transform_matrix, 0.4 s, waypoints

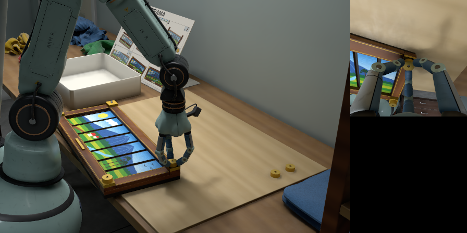R 265 -155 867, -1 0 -100, -31 -95 0, 21, tips 0 -18 147, 16 10 146, -16 9 147. Base. Camera -397 -1140 1561, 51 75 -43, 83 -55 2
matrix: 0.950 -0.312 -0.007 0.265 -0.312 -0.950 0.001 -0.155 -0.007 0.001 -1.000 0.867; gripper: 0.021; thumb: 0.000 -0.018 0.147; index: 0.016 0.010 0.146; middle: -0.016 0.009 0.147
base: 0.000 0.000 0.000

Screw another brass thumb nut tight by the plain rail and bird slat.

matrix: 0.957 -0.290 -0.008 0.275 -0.290 -0.957 0.002 -0.152 -0.008 0.001 -1.000 0.868; gripper: 0.006; thumb: 0.000 -0.004 0.141; index: 0.000 0.000 0.137; middle: 0.001 -0.001 0.137
